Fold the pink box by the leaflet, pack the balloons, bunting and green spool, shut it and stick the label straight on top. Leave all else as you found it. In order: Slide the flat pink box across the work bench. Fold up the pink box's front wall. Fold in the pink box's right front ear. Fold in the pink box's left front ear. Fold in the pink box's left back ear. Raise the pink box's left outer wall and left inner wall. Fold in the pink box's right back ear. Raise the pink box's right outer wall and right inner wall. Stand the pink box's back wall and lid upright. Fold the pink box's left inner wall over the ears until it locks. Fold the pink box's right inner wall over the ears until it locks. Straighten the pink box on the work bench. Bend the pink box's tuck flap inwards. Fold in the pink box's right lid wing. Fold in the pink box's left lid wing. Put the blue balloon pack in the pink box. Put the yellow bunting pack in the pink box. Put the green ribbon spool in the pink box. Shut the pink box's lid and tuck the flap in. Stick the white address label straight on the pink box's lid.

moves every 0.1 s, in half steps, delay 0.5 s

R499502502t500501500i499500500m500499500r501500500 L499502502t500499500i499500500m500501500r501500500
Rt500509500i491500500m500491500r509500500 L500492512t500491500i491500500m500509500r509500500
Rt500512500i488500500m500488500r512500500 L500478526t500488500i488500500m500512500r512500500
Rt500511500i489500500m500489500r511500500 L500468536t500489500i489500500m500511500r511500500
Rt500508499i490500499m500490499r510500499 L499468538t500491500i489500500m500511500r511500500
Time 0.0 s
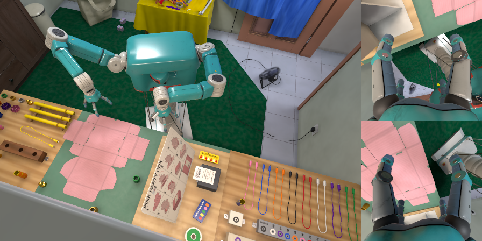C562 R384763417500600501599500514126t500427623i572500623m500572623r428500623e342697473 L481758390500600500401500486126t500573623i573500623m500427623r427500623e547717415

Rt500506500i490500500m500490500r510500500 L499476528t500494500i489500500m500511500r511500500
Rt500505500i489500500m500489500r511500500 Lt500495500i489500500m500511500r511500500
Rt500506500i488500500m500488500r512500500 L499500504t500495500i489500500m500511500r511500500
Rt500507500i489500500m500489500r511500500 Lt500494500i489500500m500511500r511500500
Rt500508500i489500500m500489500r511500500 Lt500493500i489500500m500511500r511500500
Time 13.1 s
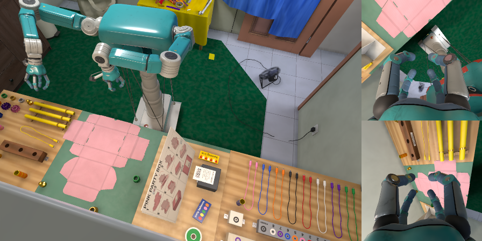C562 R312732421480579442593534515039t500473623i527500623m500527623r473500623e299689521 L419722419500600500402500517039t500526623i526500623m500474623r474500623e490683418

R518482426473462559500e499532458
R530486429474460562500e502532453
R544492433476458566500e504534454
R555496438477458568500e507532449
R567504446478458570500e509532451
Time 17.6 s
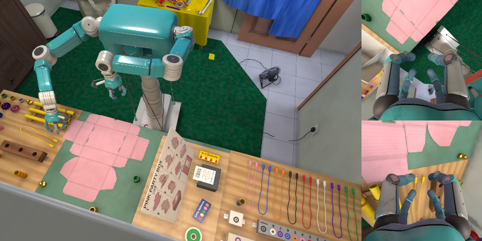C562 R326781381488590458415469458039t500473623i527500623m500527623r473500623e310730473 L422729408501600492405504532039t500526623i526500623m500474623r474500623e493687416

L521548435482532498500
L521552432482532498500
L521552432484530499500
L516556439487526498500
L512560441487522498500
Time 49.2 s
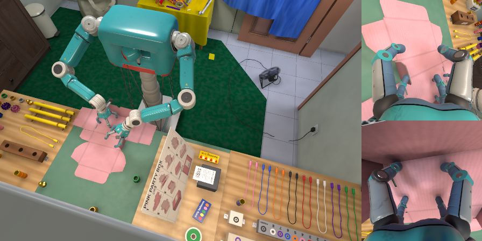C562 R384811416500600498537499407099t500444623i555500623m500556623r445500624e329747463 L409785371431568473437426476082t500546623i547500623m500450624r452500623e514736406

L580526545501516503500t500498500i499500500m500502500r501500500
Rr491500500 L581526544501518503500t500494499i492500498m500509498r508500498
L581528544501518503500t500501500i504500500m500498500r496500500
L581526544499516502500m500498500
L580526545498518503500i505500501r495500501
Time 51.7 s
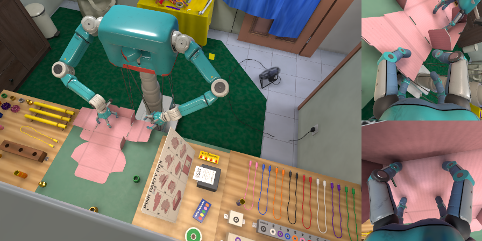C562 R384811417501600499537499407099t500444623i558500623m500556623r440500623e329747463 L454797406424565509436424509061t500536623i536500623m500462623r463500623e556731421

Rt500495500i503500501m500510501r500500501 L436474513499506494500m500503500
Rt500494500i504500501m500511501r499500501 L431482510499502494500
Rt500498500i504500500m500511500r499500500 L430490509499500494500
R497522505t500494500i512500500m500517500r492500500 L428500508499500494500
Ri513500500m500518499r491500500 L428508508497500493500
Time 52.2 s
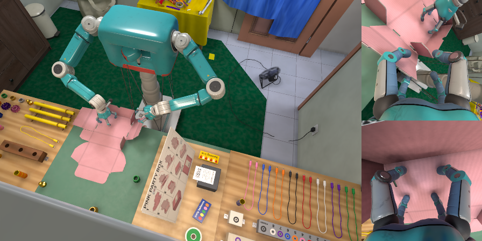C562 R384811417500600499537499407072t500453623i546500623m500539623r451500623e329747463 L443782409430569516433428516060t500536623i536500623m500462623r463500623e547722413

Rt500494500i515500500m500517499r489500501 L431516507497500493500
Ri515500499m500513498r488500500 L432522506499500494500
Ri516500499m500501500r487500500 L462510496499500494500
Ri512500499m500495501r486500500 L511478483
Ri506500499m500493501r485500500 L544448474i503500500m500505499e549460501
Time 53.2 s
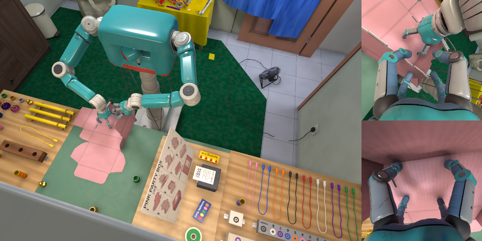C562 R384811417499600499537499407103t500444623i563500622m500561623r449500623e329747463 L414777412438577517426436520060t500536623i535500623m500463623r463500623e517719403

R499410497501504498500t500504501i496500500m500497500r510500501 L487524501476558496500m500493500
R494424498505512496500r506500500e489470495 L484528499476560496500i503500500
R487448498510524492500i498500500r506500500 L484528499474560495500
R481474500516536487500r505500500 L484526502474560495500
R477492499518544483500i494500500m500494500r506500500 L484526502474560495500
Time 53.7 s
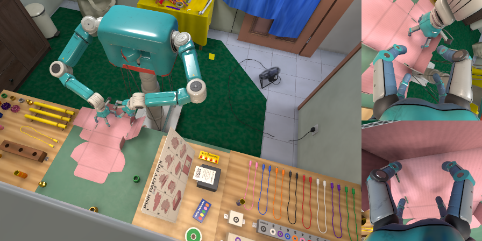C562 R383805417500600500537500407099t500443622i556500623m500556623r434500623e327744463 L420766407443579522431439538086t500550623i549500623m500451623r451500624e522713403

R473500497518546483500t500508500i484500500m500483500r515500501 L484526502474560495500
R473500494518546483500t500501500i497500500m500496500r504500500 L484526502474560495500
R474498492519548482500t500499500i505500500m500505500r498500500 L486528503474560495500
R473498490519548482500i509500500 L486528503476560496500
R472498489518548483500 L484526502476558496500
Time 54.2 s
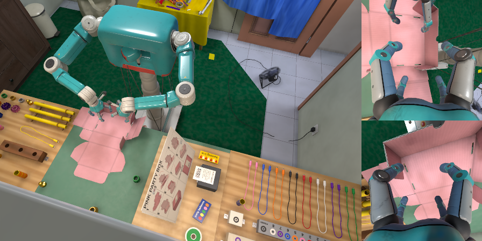C562 R381787416506600506520505402093t500447623i553500623m500553623r445500623e324737462 L417773407462587530462455581099t500556623i556500623m500444623r444500623e508716402

R472496489518548483500 L486526503474558495500
R470496487518546483500m500501500 L485526505474560495500
R468496484518546483500 L485528505476560496500
R466498483518548483500 L488530504477556495500
R466498483518548483500 L491538503479548496500
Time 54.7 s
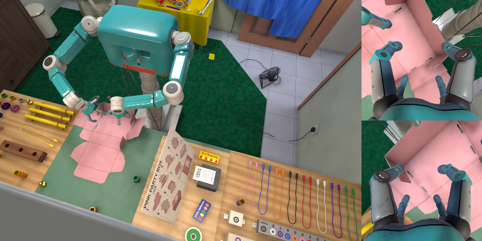C562 R375786414528595516479523405089t500448624i550500623m500550623r449500623e320739467 L413780407483595525513477596099t500556623i556500623m500444623r444500623e493717403

R464498481518548483500 L492550504485538497500
R463496480518546483500 L495566504489524498500
R461498479518546483500 L497580501496512499500
R458500480518548483500 L499582502
R457500479518548483500 L499570502
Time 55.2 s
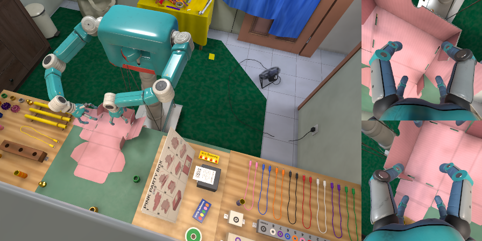C562 R367784409550585515446544428092t500447624i552500623m500553623r447500623e317740471 L410787407497600508562495579099t500556623i556500623m500444623r444500623e481717407

R455498478517546482500 L501556503
R454500479518546483500 L502546501
R451502480519548482500 L501532503
R449504479518548483500 L504524505500502500500
R460506481513536487500 L504524508m500499500r501500501
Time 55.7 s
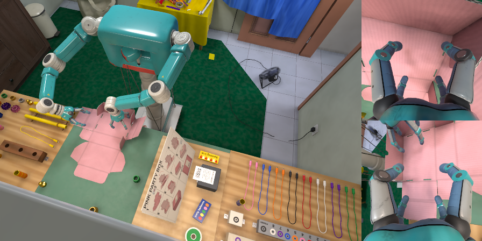C562 R357783403567574503431564467092t500447624i552500623m500553623r447500623e316742474 L409805407500600501577499564099t500556623i556500623m500444623r444500623e476726411

R481504490506518494500
L505524511501504498500r502500501
hold
R500502500500498500500 Li501500501
Lt500500501r503500502
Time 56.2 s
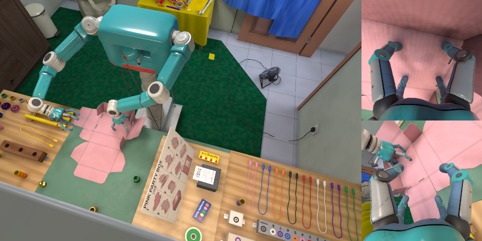C562 R344782396576563482437577510092t500447624i552500623m500553623r447500623e314743477 L408813407499600499576501564099t500556623i556500623m500444623r443500622e474730413

hold
R501512498 L506522509497502501500
R503534495 L506522509492502502500
R506552494 L506522509488500504500r504500501
R509558497 L506522509485500505500
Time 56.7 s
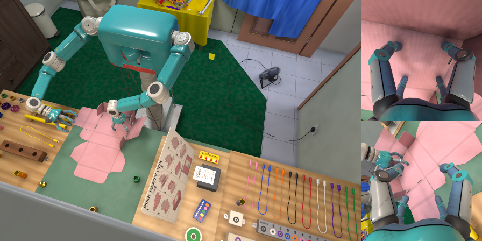C562 R341782395576562478441579517092t500447624i553500623m500553623r447500623e314743478 L408813407500600499577501564099t500556623i556500623m500444623r442500622e474730413

R511560498 L506522509482500505500i502500501
R511562498 L506522509481500504500
R508550498 L506522506481500504500r504500500
R504524498 L506522506482500505500r505500500
R509508497 L504524505485500505500
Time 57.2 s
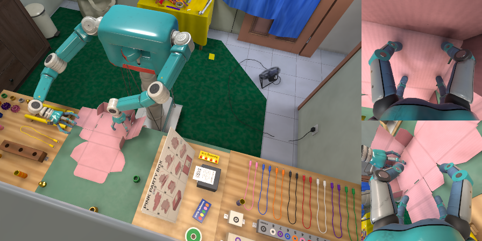C562 R342788394576562479441579516092t500447624i553500623m500553623r447500623e316745476 L408812408498600495577505564099t500556623i556500623m500443623r443500624e475729412

R524502492 L505524503t500501500
R537502488
R538502486 L503526502496500499500
R531500489 L504526501498500499500r506500500
R515496495 L504528501505500496500
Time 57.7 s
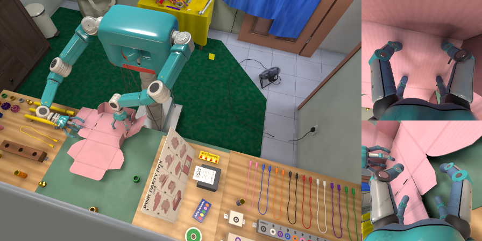C562 R344800393576562479441579516092t500447624i553500623m500553623r447500623e322750473 L408811408494598481577517562099t500556623i556500623m500443623r443500623e475726411

R504494498 L503528499511500495500i503500501
R501494498 L503528499513500494500r505500501
R501494498 L504528501512500493500
R501492498 L503528502511500495500
R509482497 L503528502511500495500
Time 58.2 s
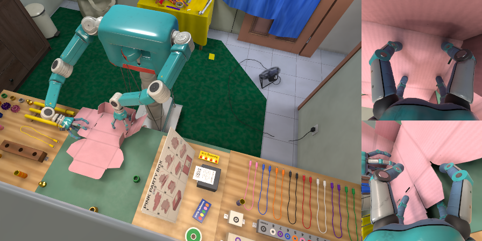C562 R353800391576562479440579516092t500447624i553500623m500553623r447500623e323751472 L409811408493598479577519562099t500556623i556500623m500443623r443500623e475726411

R519468493m500499500 L505528503513500494500
R531464489m500498500 L504526505511500495500
R543466485m500497500
R554474483 Lr504500502
R558490481
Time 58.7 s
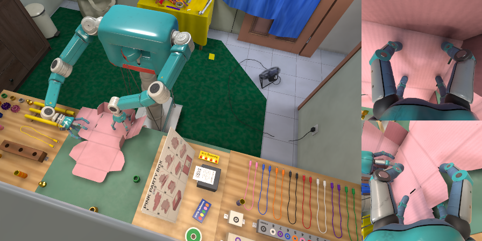C562 R354798391576562479440579516093t500447624i553500623m500554623r447500623e322750473 L408812408497600493577507563099t500556623i556500623m500443623r444500623e475728412

R558506481m500496501 Lt500499500i503500500r503500502
R559520483
R550534485
R544548488m500496500
R532544492
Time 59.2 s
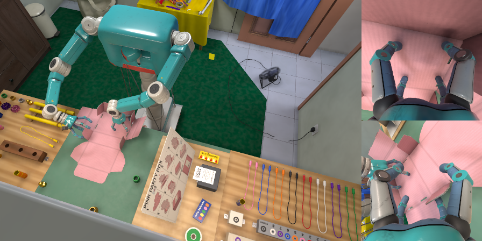C562 R364789388576562479440579516094t500447624i553500623m500555623r447500623e322748472 L408813407499600500577501564100t500557623i556500623m500443623r445500623e474730413

R512524496
R492492502m500500499
R477454506m500501500 Lr502500502
R459434511m500503500
R446436517m500503500
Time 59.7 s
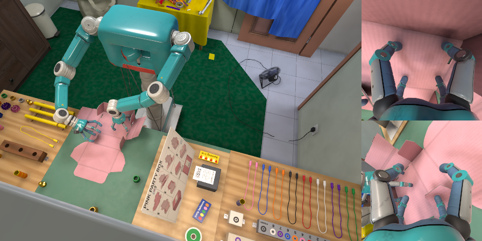C562 R378795384576562479441579516091t500447624i553500623m500552624r447500623e329752467 L408813407500600499577501564100t500556623i556500623m500443623r444500623e474730413

R440456530500504500500t500509500i492500500m500490500r508500500
R440478544500512500500t500512500i488500500m500488500r512500500 Lr502500501
R444498559501518498500t500511500i488500500m500488500r512500500e448510583
R448514569499522497500t500507500i489500500m500495500r511500500
R452524574498524499500i495500500m500495500r505500500
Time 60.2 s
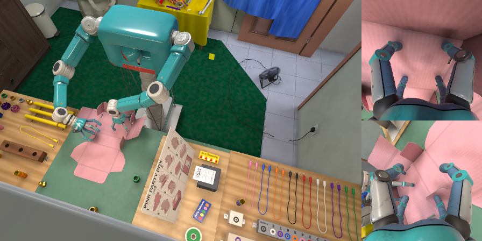C562 R375789385576562478440579516090t500447624i553500623m500550623r447500623e326749468 L408813407500600499577501564100t500556623i556500623m500443623r444500623e474730413

R452524576498524499500t500505500i496500500r504500500 Li504500500
R452526576500524500500t500508498i490500498m500489498r510500498
R452526576500524500500t500503500i498500500m500498500r502500500
R452526576498524499500 Lr501500501
R451526578498524499500
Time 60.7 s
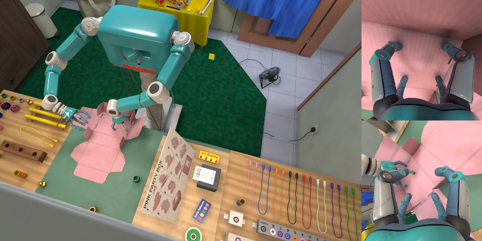C562 R360784398573561469444579523068t500459624i541500623m500540623r459500623e312749487 L408813408500600499577501564099t500556623i556500623m500443623r444500623e474730413

R451526578498524499500t500499500
R452524576500524500500
R452526576501524498500 Li505500501
R453528575499524497500
R462536561498520499500
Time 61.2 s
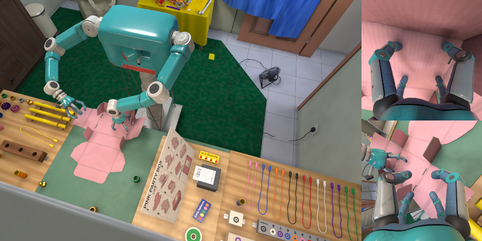C562 R346790418564560453451580535056t500464623i535500623m500534623r465500623e303747515 L408813408500600499577501564099t500556623i556500623m500443623r444500623e474730413

R476550544500514500500
R493558522500508500500
R506556502500504500500
R518544488
R526524479 Lr501500500
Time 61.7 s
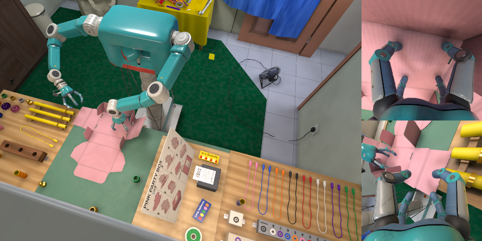C562 R333796438553559439462581545059t500464623i536500623m500536623r464500623e303740540 L408813408500600499577501564099t500556623i556500623m500443623r444500623e474730413

R533510476 Li506500500
R534504474
R528488475502494501500 Lr500500501
R519458482503482502500
R515438488505472503500
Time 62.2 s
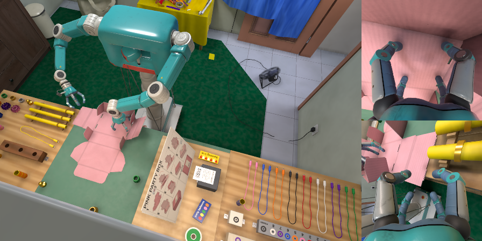C562 R332809443548558434465581547059t500464623i536500623m500536623r464500623e308747544 L408813408499600499577501564099t500556623i556500623m500443623r444500623e474730412

R514432490505470503500
R519434489505470503500 Li506500499
R528438487504468505500
R535444487504468505500
R542448487504468505500
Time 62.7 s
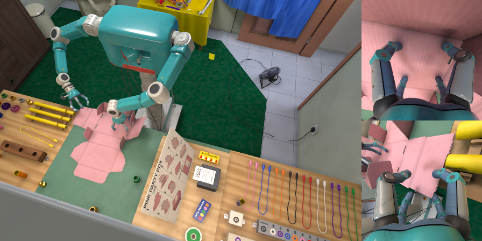C562 R339806437551560438461580546059t500464623i536500623m500536623r464500623e305746537 L408813407499600500577501564099t500556623i556500623m500443623r444500623e474730412

R548452486504470505500m500497500 Li506500500
R554458480504474505500m500497499 Lr499500502
R560468477504480505500
R562474474503484507500m500497499 Lt500501500
R564482472503490507500
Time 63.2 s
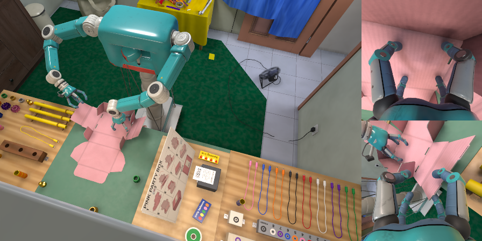C562 R346788436563565458446576535061t500464623i536500623m500538623r464500623e300737528 L408813407500600499577501564099t500556623i556500623m500443623r444500623e474730413

R566490469503496507500m500498500 Lt500501500
R567498467503500507500 Lt500499500r499500501
R564508468503500507500 Lt500499500
R564516468503500507500m500499501 Li507500500
R562524467503500507500 Lr499500500
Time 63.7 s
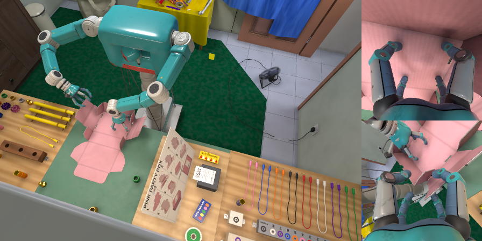C562 R361777432567570475434571524059t500464623i536500623m500536623r464500623e299736513 L408813408500600499577501564099t500556623i556500623m500443623r444500623e474730413

R535514475
R491490492502502501500i503500500
R460466503i505500500
R453452505m500496500
R459448504i501500500 L506524506i508500500
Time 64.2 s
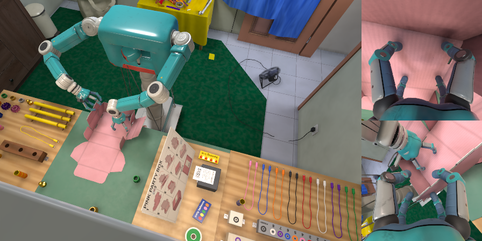C562 R379776424562575478429566524059t500463623i535500623m500536623r464500623e304741496 L408813408500600498577501564099t500556623i556500623m500443623r444500624e474730413

R466444501
R477456499i499500500m500499499
R488480500m500501499 Lt500501500
hold
R498502499m500502500 Li508500500
